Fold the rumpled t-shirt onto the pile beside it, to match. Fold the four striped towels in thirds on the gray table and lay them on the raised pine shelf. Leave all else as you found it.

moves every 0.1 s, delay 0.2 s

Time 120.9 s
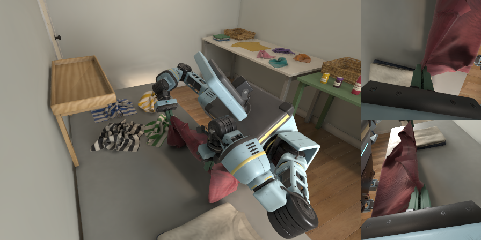C534 R492664472530561427411492456003e505639583 L529664394486598510589508544003e579642333

hold
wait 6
R490493494503501505500 L491493495499500502500e499495502
R481486488506503510500 L482486490498500504500e502486503
R477484486508503512500 L478484486497500505500e502483504
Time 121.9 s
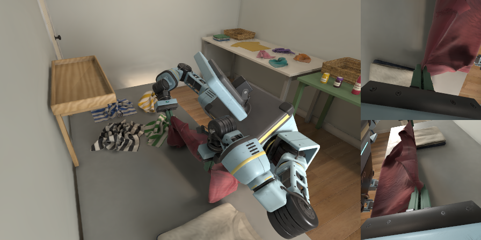C534 R490663471528564428411489456003e504637582 L528662394485598510589509544003e579641334

R477487486508503512500e494471479 L478485486497500505500
R477489487507503512500 L478488487497500505500
R477491487507503512500 L478490488497500505500
R478492488507504512500 L479491488497500505500
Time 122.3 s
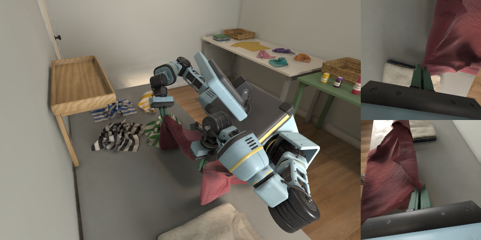C534 R481658465513575435412479458003e502624573 L519656388479598506588517544003e579637335

R478493488508504512500 L479493488497500505500
R478495489508503512500 L479495488497500505500
R477496489507503512500 L479496489498500505500
R477498490507503512500 L479497489498500505500
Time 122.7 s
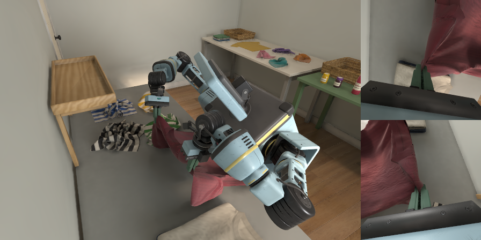C534 R472655460496583444414468459003e501613563 L510653382472596502587524543003e576636337

R478499491507503512500 L479498490497500505500
R479501491504502510500 L480501490497500505500e497499502
R479503491501501507500 L480503490498500504500e497499502
R479507491499501505500 L480506491498500503500
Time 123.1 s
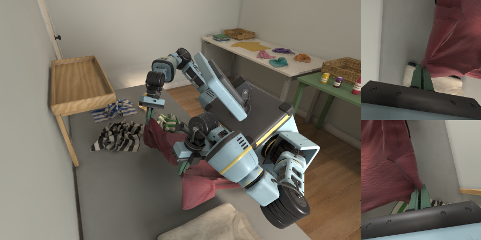C534 R462654455480585452419458460003e502606554 L501653378466594498585532541003e574636338

R480510491499501504500e490505490 L479510491497499503500
R480512491499501504500e487510492 L479513490497499504500
R480515490499501505500e485513493 L480515490498500504500
R480517490499501505500e485514493 L481518491498500503500
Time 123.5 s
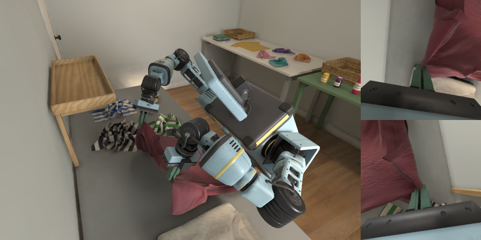C534 R453658451474584452421453461003e497608549 L492656373462592495583537541003e571638339

R481519491499501505500e487512492 L481520491498500503500
R481519491499501505500e486514492 L481521491498500503500
R481520491499501505500e487514492 L481522491498499503500e493515500
R481521492499501505500e488513491 L481522491498499503500e493517501
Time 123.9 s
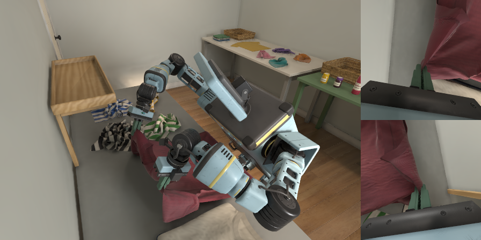C534 R445666447467581451424447463003e491614545 L484665369458591492582541540003e569643339

R481522492499501505500e487516492 L481523491497500504500
R482521492499501505500e488515492 L482521491497500504500
R482520492499500505500e489515492 L483521492498499503500
R483518492499500505500e489516492 L483520492498499503500
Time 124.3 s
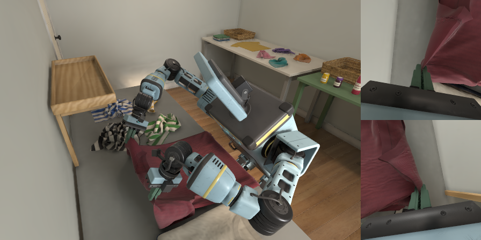C534 R437675443461578451427441464003e486621542 L476674365454588488580546539003e567649339

R483518492499501504500e490515491 L483519492498500503500
R484517492499501503500e490517491 L483517492
R484516493e490519492 L484516492
R484516494 L484516493
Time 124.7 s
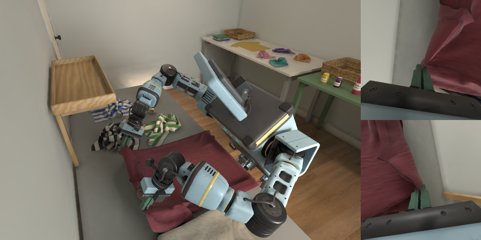C534 R430683439457575450430437465003e481627538 L469683362452587486578550538003e564653340

R484516494 L485517493
R485515493500500501500 L485516493
R486515493e493515489 L485515493
R486515493e493519492 L485516493
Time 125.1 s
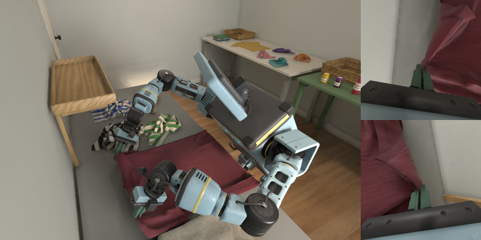C534 R423690436456575450431437466003e478633533 L462690358452587486578550538003e560656343

R486516494e493518490 L486516493
R486515494 L486515494
R486515494499500501500 L486516494
R486514494 L486516494
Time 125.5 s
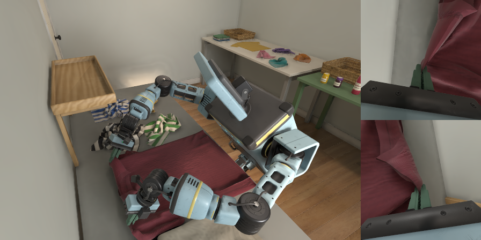C534 R417696433456575450431436466003e475640529 L456696355452587486578550538003e556659346

R487514494500500501500e495520491 L487515493e495505506
R488514493e494531494 L487515494e492507509
R488515495e495537496 L488513495e493506509
R491508498e498524498 L492509497e495504506
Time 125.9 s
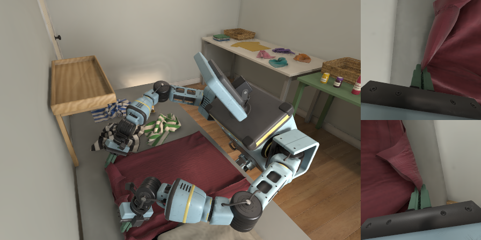C534 R412703430456574450431436466003e473649525 L450703352452586486578550538003e552663350

hold
hold
hold
hold
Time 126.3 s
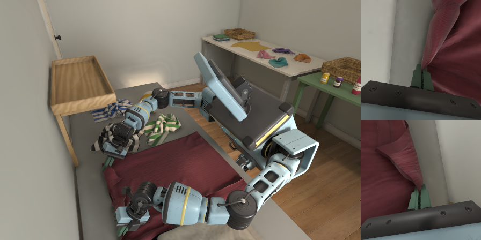C534 R409705430456574449432436466003e473655524 L448705351452586486578550538003e551664351

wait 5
R500499499500500500510 L499499500500500500510
R500497499500500500522 L499497500500500500522
R500495499 L499495500
R502494501500500500509 L500493500500499501500
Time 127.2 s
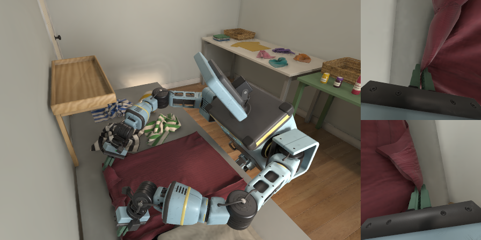C534 R410704430456574449431436466010e473655524 L448705351452586486578550538019e551663351

R504492502 L502490501501498501500
R507487504 L504486502502496501503
R513482506 L508482504502495501500
R519478509500500500503 L511478505502495501500
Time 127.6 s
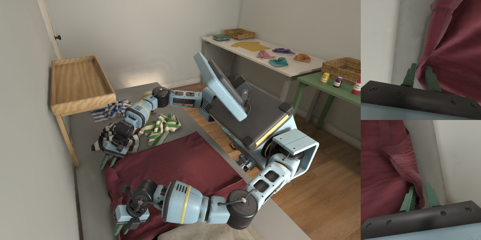C534 R411701430456574449432436466026e473652526 L449702352451586486577550540028e552662350

R523476510 L514475506503495501500
R524477511e505489521 L515474507503495501500
R523479511e505490518 L515473507503494501500
R521480510e505492517 L515473507503494501504
